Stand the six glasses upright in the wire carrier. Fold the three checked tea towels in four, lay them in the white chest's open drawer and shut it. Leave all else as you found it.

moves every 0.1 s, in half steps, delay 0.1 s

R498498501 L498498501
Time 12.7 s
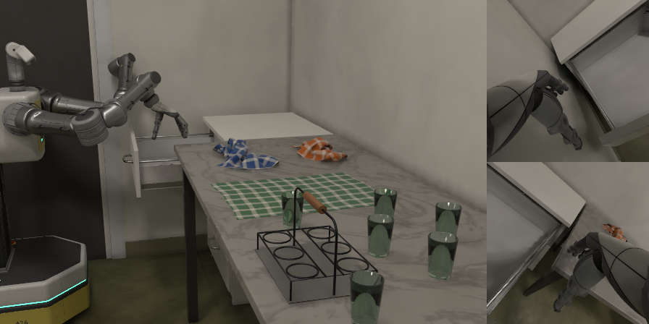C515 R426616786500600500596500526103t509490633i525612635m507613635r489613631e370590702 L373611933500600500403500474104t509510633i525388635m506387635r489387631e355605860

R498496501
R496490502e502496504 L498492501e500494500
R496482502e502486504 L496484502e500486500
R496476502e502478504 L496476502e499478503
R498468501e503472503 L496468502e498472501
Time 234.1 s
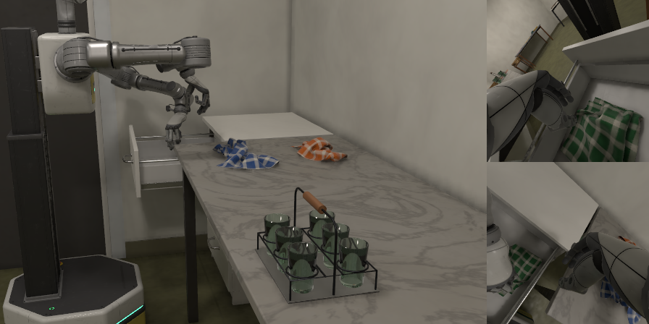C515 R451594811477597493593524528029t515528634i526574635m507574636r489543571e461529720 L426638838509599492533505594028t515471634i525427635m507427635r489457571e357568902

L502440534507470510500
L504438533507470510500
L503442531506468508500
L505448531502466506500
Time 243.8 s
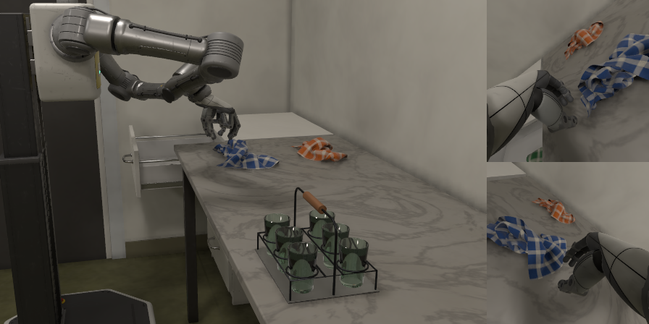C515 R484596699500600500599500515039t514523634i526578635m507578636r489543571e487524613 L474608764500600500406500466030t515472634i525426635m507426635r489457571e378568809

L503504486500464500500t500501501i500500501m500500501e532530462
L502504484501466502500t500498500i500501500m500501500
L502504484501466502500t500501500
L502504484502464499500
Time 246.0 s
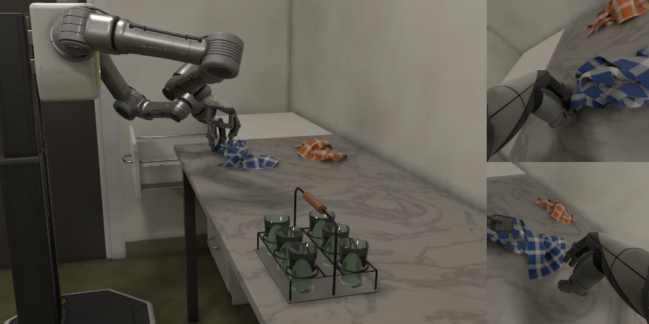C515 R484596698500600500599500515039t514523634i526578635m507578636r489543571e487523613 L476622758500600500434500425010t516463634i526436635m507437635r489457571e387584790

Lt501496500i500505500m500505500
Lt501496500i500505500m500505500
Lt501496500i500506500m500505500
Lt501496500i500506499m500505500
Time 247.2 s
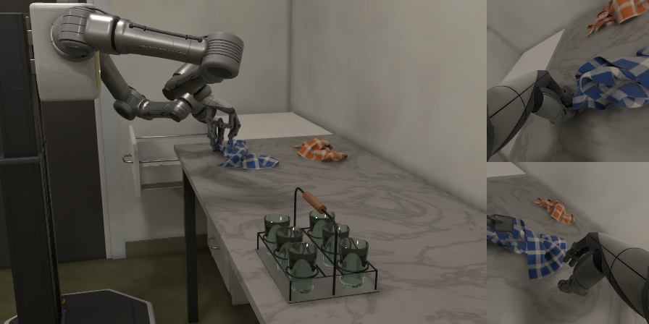C515 R484596698500600500599500515039t514523634i526578635m507578636r489543571e487523613 L476622758500600500434500425000t517458635i526447635m507448636r489457568e387584790

Lt502483494r500500497
Lt502483494r500499497
Lt502483494r500499497
L497492499500508500500t502483494r500499497
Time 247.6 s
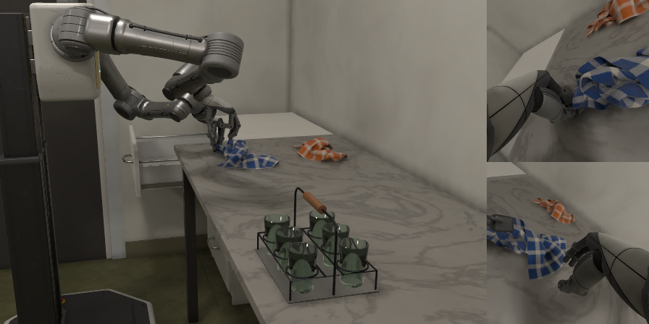C515 R484596698500600500599500515039t514523634i526578635m507578636r489543571e487523613 L476622758500600500434500425000t517457635i526446635m508447636r489457565e387584790

L496484500500518500500t502483494r500499498
R497498499 L494476501501528497500t502483494
L494470502501532497500t502483494r500498499
L493470503500534500500t502483494
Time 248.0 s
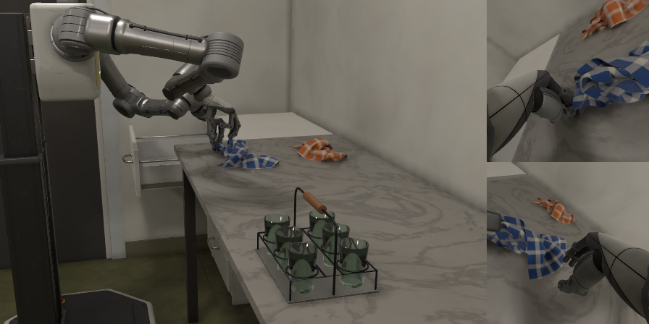C515 R484596698500600500599500515039t514523634i526578635m507578636r489543571e487523613 L475619758500600500425500433000t517457635i526446635m508447636r489455561e385582794

L493472503500536500500t502483494e489460546
L492476506500536500500t502483494
R499500498500502500500t500501500i500499500 L491480510500536500500t502483494
R503506503500508500500 L493484514500534500500t502483494
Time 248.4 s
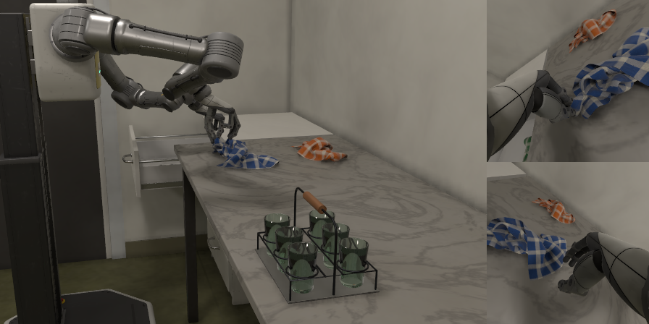C515 R484596699500600500599500515039t514523634i526578635m507578636r489543571e487524613 L474614759500600500411501455000t517457635i526447635m508448636r489453561e382574803

R506514508500518500500t500502500m500498500 L493486514499534498500t502483494
R509522511500528500500t500504499i500499500m500497499r500500499 L491486515499536498500t502483494
R513526514499534498500t501508499i499497500m500495499r500500497 L491488515498536501500t502483494
R515530515499536498500t500499500i499500500m500499500r500501500e493532544 L490488513498532501500t502483494
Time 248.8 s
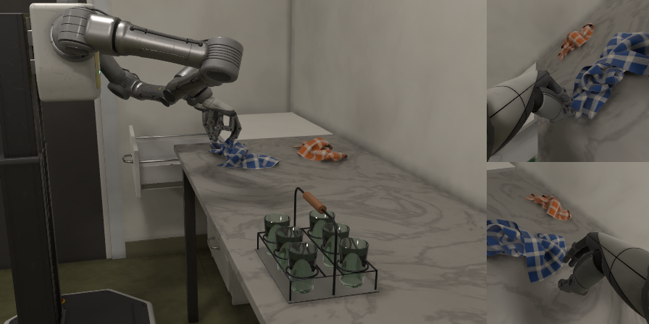C515 R485599700500600500600500503036t514525634i526577635m507577635r489543571e487527617 L473611762501600501402501479000t517457635i526447635m508448636r489453561e376565811

R515532515500536500500t500502500i500498500m500498500r500501500e491530545 L491488510500528500500t502483494
R510532518500536500500t500498501m500501500r500500502 L493490509500524500500t502483494
R502534519499534498500t500502500m500499500r500499500 L496492506500518500500t502483494
R497536519499532498500t500499500m500501500r500499501 Lt502483494
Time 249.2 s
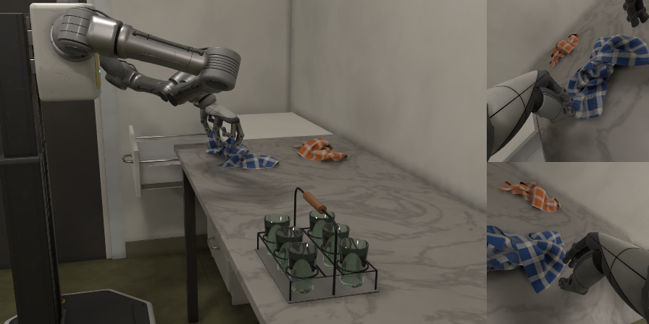C515 R488605704499600500598500479031t515527634i525576635m507574635r489544571e484535627 L471610765500600500400500499000t517457635i526447635m508448636r489453561e373556817

R495532518502530499500t500499500 L497496499t502483494
R493526514502524499500 Lt502483494
R495520509499516498500 Lt502483494
R496510502499510498500 Lt502483494
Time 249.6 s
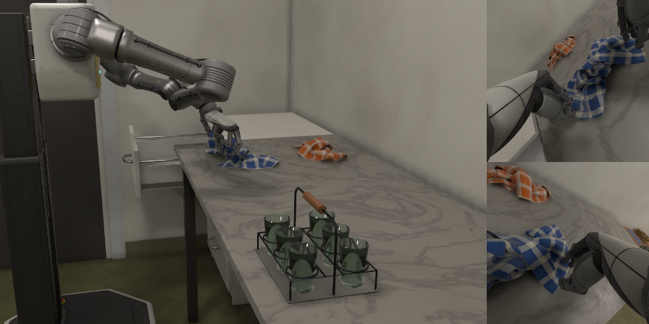C515 R488614708500600500590500456031t515527634i526575635m507575635r489543572e481543635 L471609766500600500400500505000t517456635i526447635m508448636r489453561e373555818

R497502499 Lt502483494
Lt502483494
Lt502483494
Lt502483494
R499500498 Lt502483494
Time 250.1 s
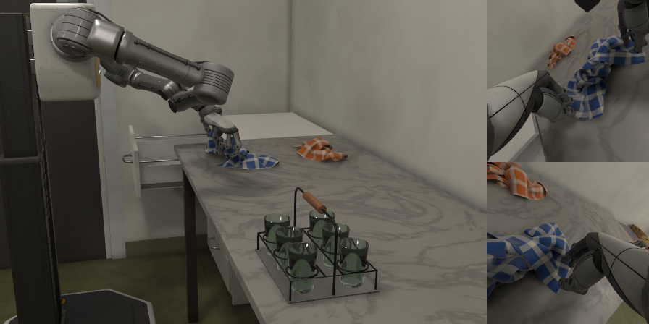C515 R487615709500600499588499452032t515527634i526575635m507575635r489543572e479545637 L471609765500600500400500504000t517456635i526447635m508448636r489453561e373555818

R499512498 Lt502483494
R498526496e496506502 Lt502483494
R498532494503498501500 Lt502483494
R498528494 Lt502483494
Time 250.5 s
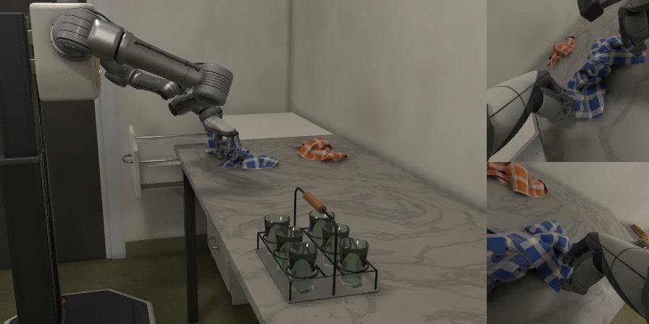C515 R487619709500600500588500452032t515527634i526575635m507575635r489543572e479546637 L471609766500600500400500504000t517456635i526447635m508448636r489453561e373555818

R498518496 Lt502483494
R498506496 Lt502483494
Lt502483494
Lt502483494
Lt502483494
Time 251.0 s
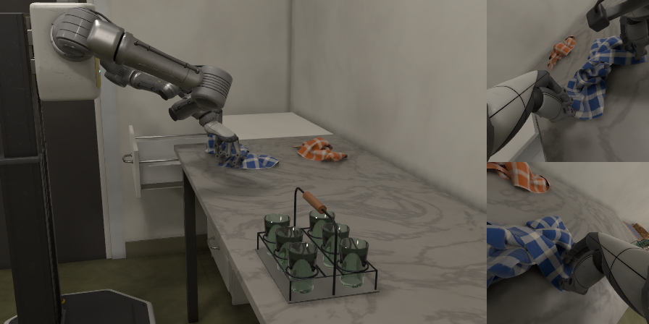C515 R487622708500600500588500453032t515527634i526575635m507575635r489543572e478548636 L471609766500600500400500504000t517456635i526447635m508448636r489453561e373555818

R499500498 Lt502483494
R499502498 Lt502483494
R497504499 Lt502483494
R497504499 Lt502483494
R498506496 Lt502483494
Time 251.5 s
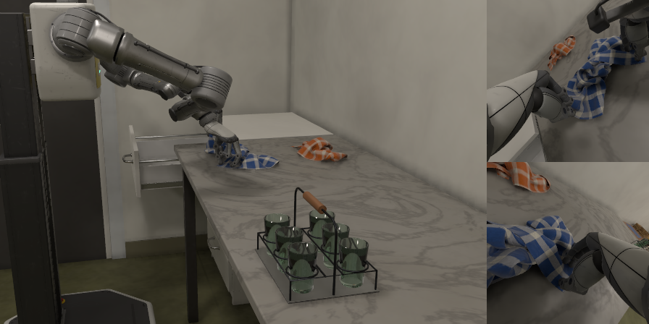C515 R487623708500600500588500453031t515527634i526575635m507575635r489543572e478548636 L471609766500600500400500504000t517456635i526447635m508448636r489453561e373555818

Lt502483494
R499504498 Lt502483494
Rm500500501 Lt502483494
Lt502483494
Rm500500501 Lt502483494
R497504497 Lt502483494
Lt502484494
Lt502484494
Rt500501500i500499500m500499500 Lt502483494
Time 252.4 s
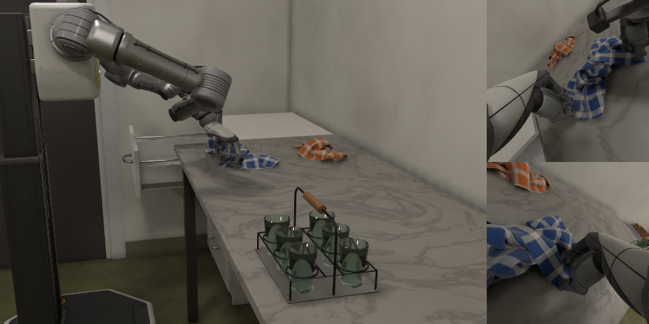C515 R487623708500600500588500453031t515527634i525574635m507574635r489543572e478548636 L471609766500600500400500504000t517456635i526447635m508448636r489453561e373555818

Rt501504500i500496500m500495500 Lt502483494
Lt502483494
Rt501504500i500496500m500496500 Lt502483494
Rt501504500i500496500m500496500 Lt502483494
Ri500496500m500496500 Lt502483494
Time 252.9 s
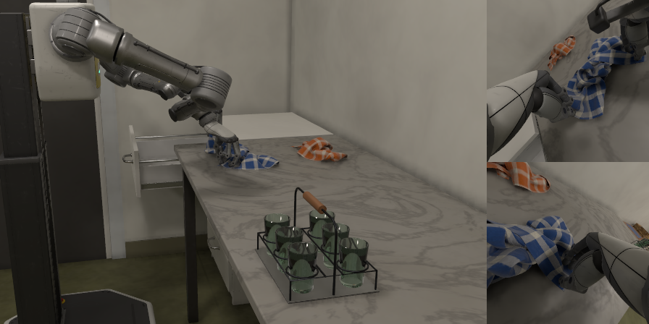C515 R487623708500600500588500453023t515530634i526570635m507569635r489543572e478548636 L471609766500600500400500504000t517456635i526447635m508448636r489453561e373555818

Rt501503500i500496500m500496500 Lt502483494
Rt501504500i500496500m500496500 Lt502483494
Ri500496500m500496500 Lt502483494
Rt501504500i500496500m500496500 Lt502483494
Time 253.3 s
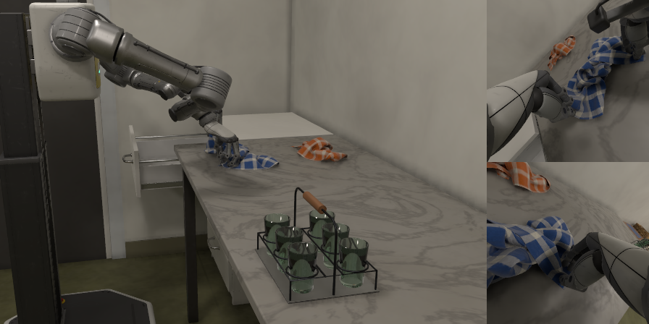C515 R487623708500600501588500453014t516534634i526565635m507564635r489543572e478548636 L471609766500600500400500504000t517456635i526446635m508448636r489453561e373555818

Rt501504500i500495500m500496500 Lt502483494
Ri500496500m500496500 Lt502483494
Rt501504500i500495500m500496500 Lt502484494
Rt501504500i500495500m500496500 Lt502484494
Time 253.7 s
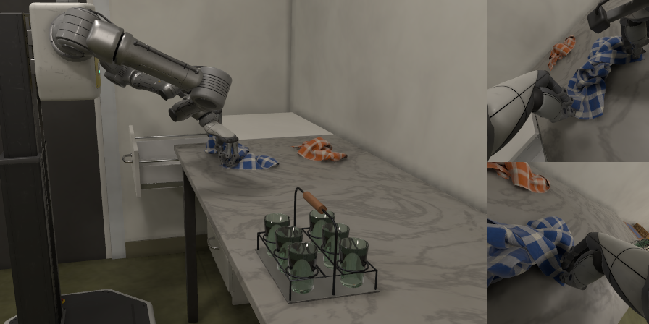C515 R487623708500600501588500453006t516538634i526560635m507559635r489543572e478548636 L471609766500600500400500504000t517456635i526446635m508448636r489453561e373555818

Ri500495500m500496500 Lt502483494
Rt501505500i500494499m500495500 Lt502483494
Rt501506500i500494499m500495500 Lt502483494
Rt500502500m500499500 Lt502483494
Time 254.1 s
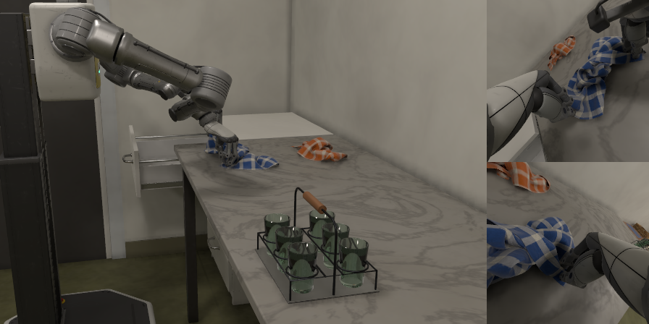C515 R487623708500600501588500453001t516539635i526555636m507556636r489543572e478548636 L471609765500600500400500504000t517456635i526447635m508448636r489453561e373555818

Rt501508498i498496499m500496498r500500499 Lt502483494
R499504498t502513496i497493498m499493497r500500497 Lt502483494
Rt502516495i497492497m499492496 Lt502483494
Rt502516495r500500497 Lt502483494
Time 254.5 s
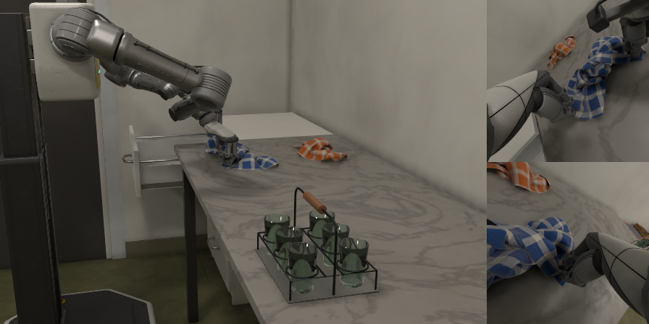C515 R487623708500600501588500453000t517539635i526554636m507555636r489543570e478548636 L471609766500600500400500504000t517456635i526446635m508448636r489453561e373555818

R498504496t502516495r500500497 Lt502483494
Rt502516495r500500497 Lt502483494
Rt502515495r500500497 Lt502483494
Rt502515495r500501497 Lt502484494
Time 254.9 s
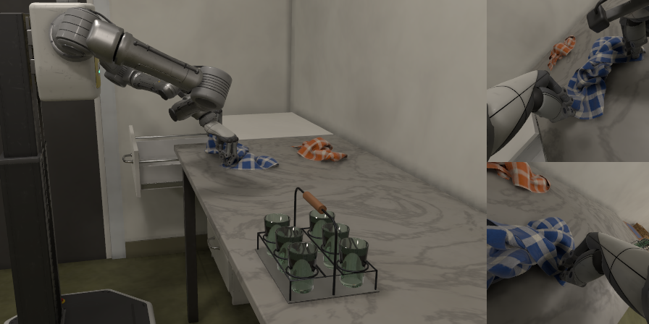C515 R487623709500600501588501453000t517539635i526554636m507555636r489543566e478548636 L471609766500600500400500504000t517456635i526446635m508448636r489453561e373555818

Rt502515495r500501497 Lt502484494
R498502496t502517495i497492497m499492497r500501497 L499496498t502483494
R501486493500496500500t502518494m499492496 L501484497t502483494
R503466488500490500500t502518494r500501498 L506470498500498500500t502483494
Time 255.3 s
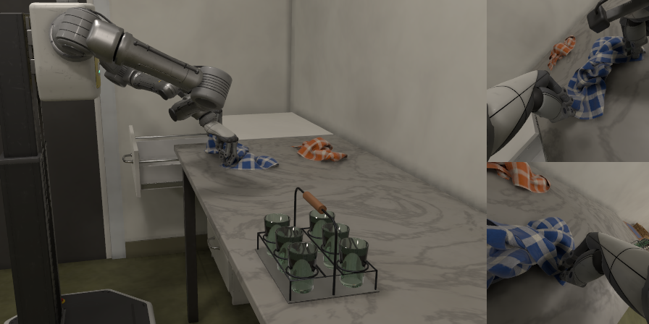C515 R487623708500600501588501453000t517539635i526554636m506554636r489544562e478548636 L471608766500600500400500504000t517456635i526447635m508448636r489453561e373555818

R506444484500486500500t502518494 L507454497500494500500t502483494
R506432480499484498500t502518494r500502499e523452473 L507446497500494500500t502483494
R508426479497482499500t502518494e524444470 L507440497500494500500t502483494
R510426478498480501500t502518494e522444464 L507440497500494500500t502483494
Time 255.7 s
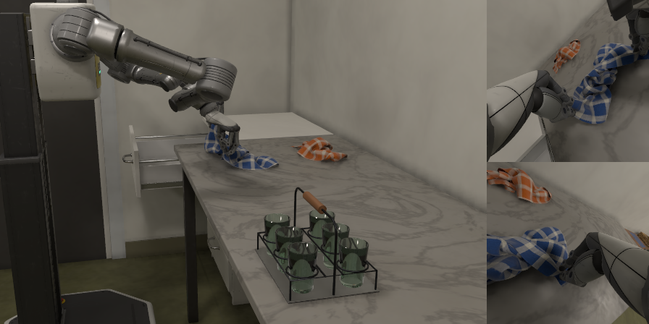C515 R489611705500600500593500463000t517540635i526554636m506554635r489546561e482541631 L473599765501600500400501501000t517456635i526446635m508448636r489453561e375551819

R511428476500482500500t502518494e518448462 L509440496500492500500t502483494
R511428471500482500500t502518494e517446458 L509442496501492502500t502483494e529470507
R512430468500484500500t502518494e513446455 L509442496501494502500t502483494
R514430468500484500500t502518494e511444454 L509440496500494500500t502483494
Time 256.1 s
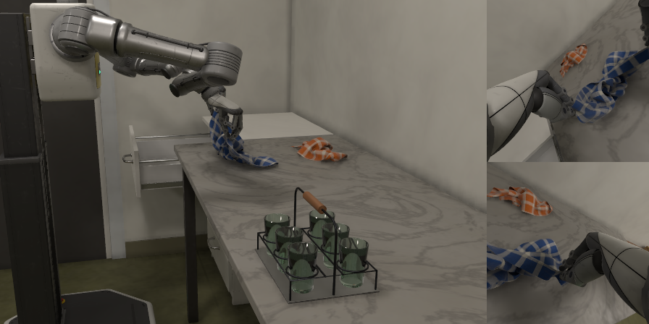C515 R492595700501600500597499476000t517540635i526554636m506554635r489546560e486530623 L475587765500600500400500495000t517456635i526447635m508448636r489453561e380546821

R514434468498484501500t502518494 L507440495500494500500t502483494
R514432468499484503500t502518494 L507440495500494500500t502483494
R514430468501484502500t502518494 L508440494500494500500t502483494
R515432465500484500500t502518494 L508442494500494500500t502483494
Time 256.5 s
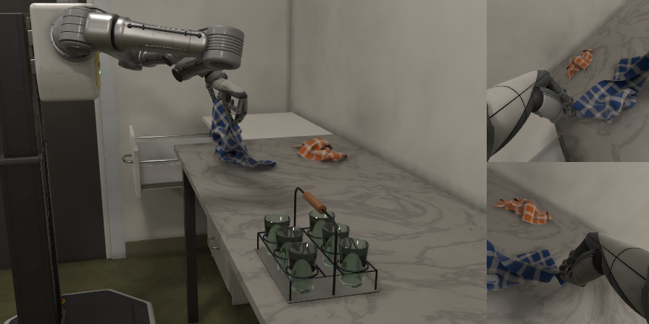C515 R495581694500600500599500487000t517540635i526554636m506554635r489546560e488518612 L477574765500600499400500491000t517456635i526447635m508448636r489453561e385539822

R515432465500484500500t502518494e495446448 L508440494502494499500t502483494
R514432468500484500500t502518494e493446449 L509440496502492499500t502483494
R514432468500484500500t502518494e489448446 L508442494501492502500t502483494
R513432466500484500500t502518494e485454445 L508442494501494502500t502483494
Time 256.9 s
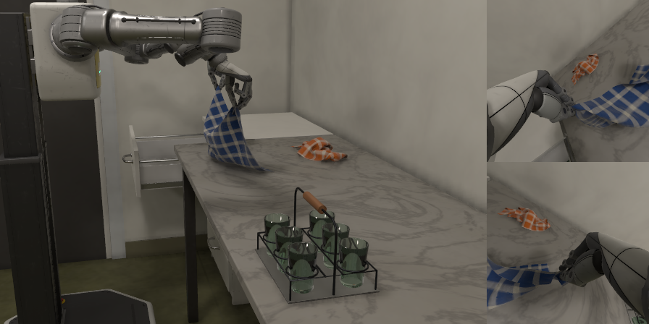C515 R499567687500600500600500499000t517540635i526554636m506553635r489546560e487507601 L479562764500600500401500486000t517456635i526447635m508448636r489453561e391534822

R513432466500484500500t502518494e482452444 L508440494500494500500t502483494
R514432468500484500500t502518494 L507440495500494500500t502483494
R514430468500484500500t502518494 L507440495500494500500t502483494
R514432468500484500500t502518494 L509442496500494500500t502483494
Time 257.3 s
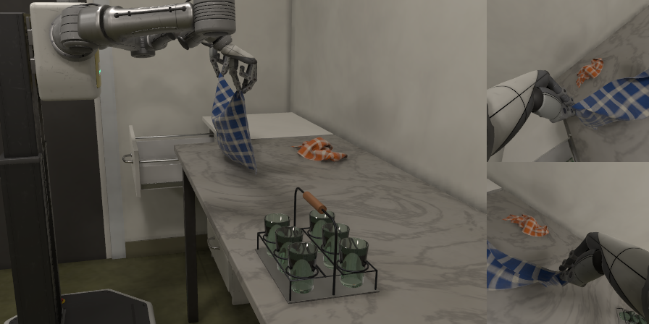C515 R502553680500600500599500512000t517540635i526554636m506553635r489546560e483497589 L481550763500600500402500481000t517456635i526447635m508448636r489453561e397527821

R512438468500486500500t502518494 L509446496500494500500t502483494
R511444471500488500500t502518494 L507450495500494500500t502483494
R508454479501490502500t502518494 L505460496502494499500t502483494
R506466484500492500500t502518494 L501470497t502483494
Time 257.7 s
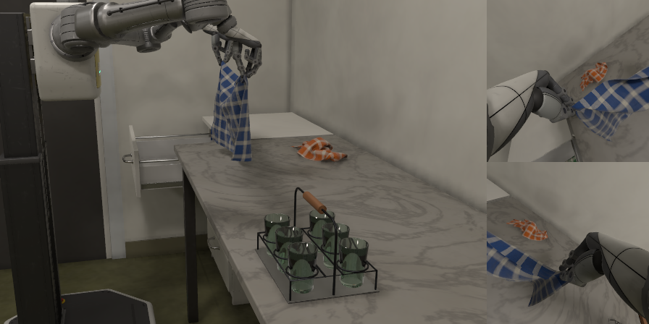C515 R505541675500600500598500521000t517540635i526554636m506553635r489546560e478489579 L483540763500600499403500478000t517456635i526447635m508448636r489453561e402521820

R502480490t502518494 L500484500t502483494
R500492496500498500500t502518494 L498492501t502483494
Rt502518494 Lt502483494
Rt502518494 Lt502483494
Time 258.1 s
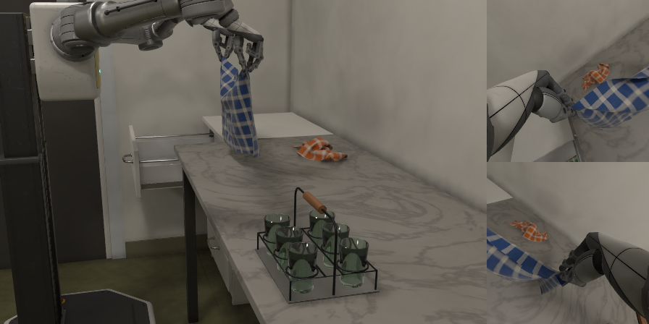C515 R506537673500600500597500525000t517540635i526554636m506553635r489546560e476487576 L484536763500600500403500476000t517456635i526447635m508448636r489453561e404519820

R497500499t502518494 Lt502483494
Rt502518494 Lt502483494
R496500500t502518494 Lt502483494
R496500500t502518494 Lt502483494
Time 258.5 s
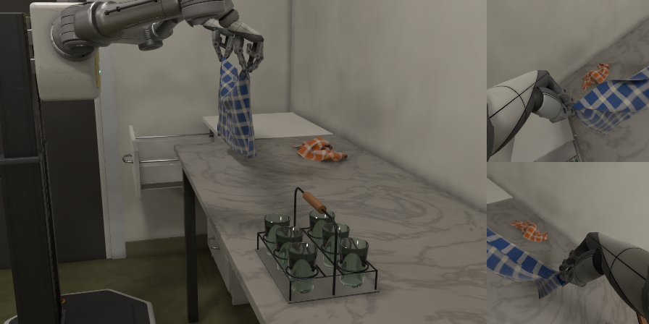C515 R506537673500600500597500525000t517540635i526554636m506553635r489546560e476487576 L483536763500600500403500476000t517456635i526447635m508448636r489453561e404519820

Rt502518494 Lt502483494
Rt502518494 Lt502483494
Rt502518494 Lt502483494
Rt502518494 Lt502483494
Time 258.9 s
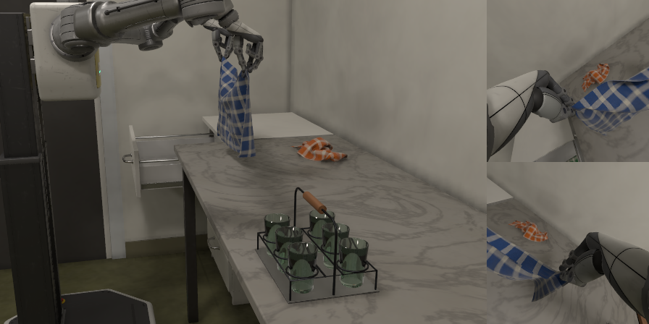C515 R506537673500600500597500525000t517540635i526554636m506553635r489546560e476487576 L483536763500600500403500476000t517456635i526447635m508448636r489453561e404519820

Rt502518494 Lt502483494
Rt502518494 Lt502483494
Rt502518494 Lt502483494
Rt502518494 Lt502483494
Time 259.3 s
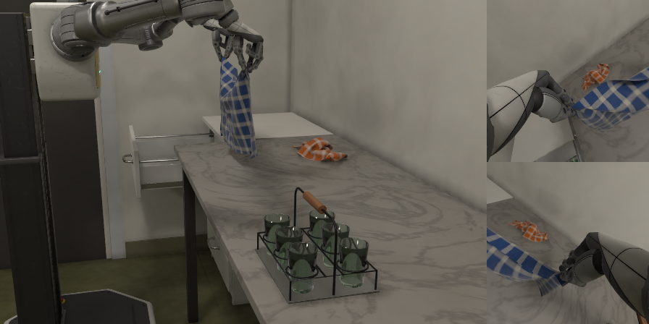C515 R506537673500600500597500525000t517540635i526554636m506553635r489546560e476487576 L483536763500600500403500476000t517456635i526447635m508448636r489453561e404519820

Rt502518494 Lt502483494
Rt502518494 Lt502483494
Rt502518494 Lt502483494
Rt502518494 Lt502483494
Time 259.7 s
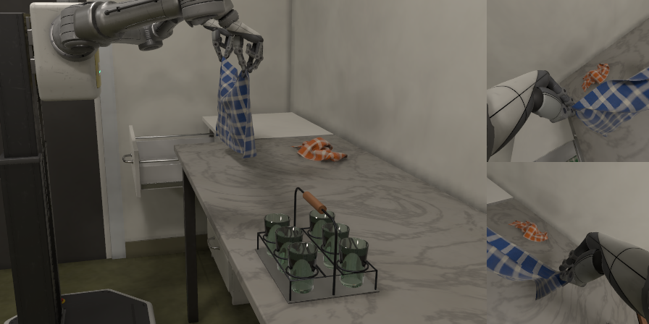C515 R506537673500600500597500525000t517540635i526554636m506553635r489546560e476487576 L483536763500600500403500476000t517456635i526447635m508448636r489453561e404519820

Rt502518494 Lt502483494
Rt502518494 Lt502483494
Rt502518494 Lt502483494
Rt502518494 Lt502483494
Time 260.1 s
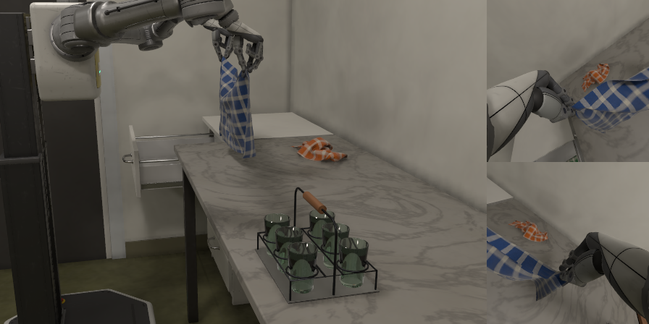C515 R506537673500600500597500525000t517540635i526554636m506553635r489546560e476487576 L483536763500600500403500476000t517456635i526447635m508448636r489453561e404519820

Rt502518494 Lt502483494
Rt502518494 Lt502483494
Rt502518494 Lt502483494
Rt502518494 Lt502483494
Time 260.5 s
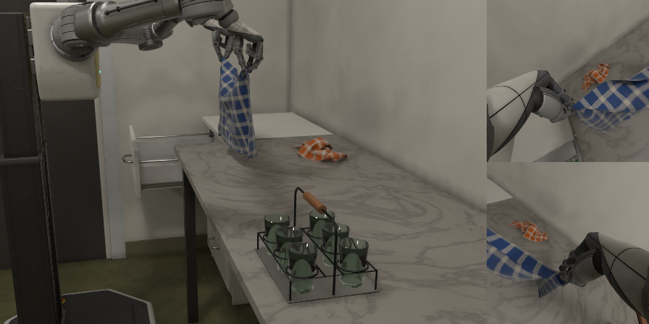C515 R506537673500600500597500525000t517540635i526554636m506553635r489546560e476487576 L483536763500600500403500476000t517456635i526447635m508448636r489453561e404519820

Rt502518494 Lt502483494
Rt502518494 Lt502483494
Rt502518494 Lt502483494
Rt502518494 Lt502483494
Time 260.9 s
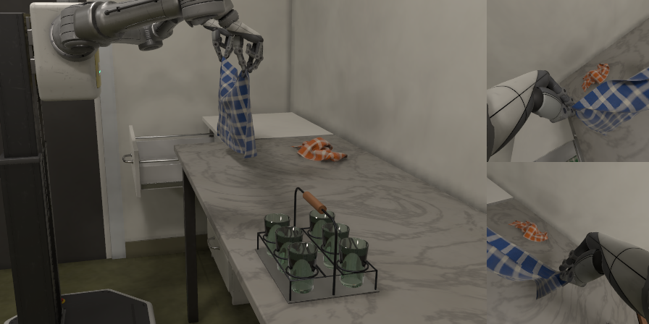C515 R506537673500600500597500525000t517540635i526554636m506553635r489546560e476487576 L483536763500600500403500476000t517456635i526447635m508448636r489453561e404519820

Rt502518494 Lt502483494
Rt502518494 Lt502483494
Rt502518494 Lt502483494
Rt502518494 Lt502483494
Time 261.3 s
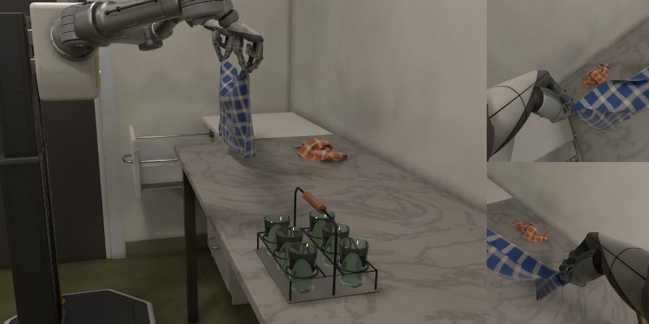C515 R506537673500600500597500525000t517540635i526554636m506553635r489546560e476487576 L483536763500600500403500476000t517456635i526447635m508448636r489453561e404519820

Rt502518494 Lt502483494
Rt502518494 Lt502483494
Rt502518494 Lt502483494
Rt502518494 Lt502483494
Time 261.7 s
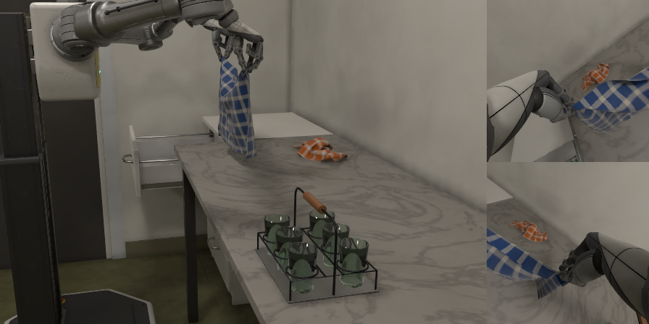C515 R506537673500600500597500525000t517540635i526554636m506553635r489546560e476487576 L483536763500600500403500476000t517456635i526447635m508448636r489453561e404519820

Rt502518494 Lt502483494
Rt502518494 Lt502483494
Rt502518494 Lt502483494
Rt502518494 Lt502483494
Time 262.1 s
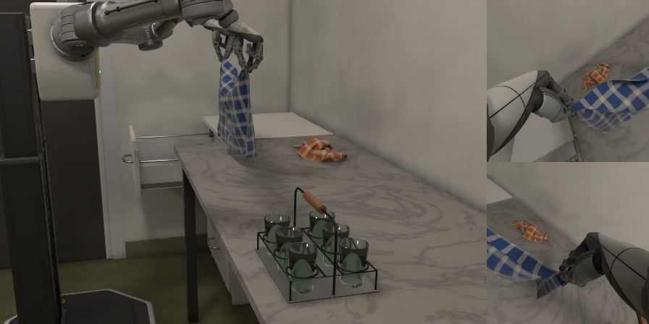C515 R506537673500600500597500525000t517540635i526554636m506553635r489546560e476487576 L483536763500600500403500476000t517456635i526447635m508448636r489453561e404519820

Rt502518494 Lt502483494
Rt502518494 Lt502483494
Rt502518494 Lt502483494
Rt502518494 Lt502483494
Rt502518494 Lt502483494
R494502496t502518494 L495500498498500501500t502483494
R490508491499500503500t502518494 L488504498497500503500t502483494
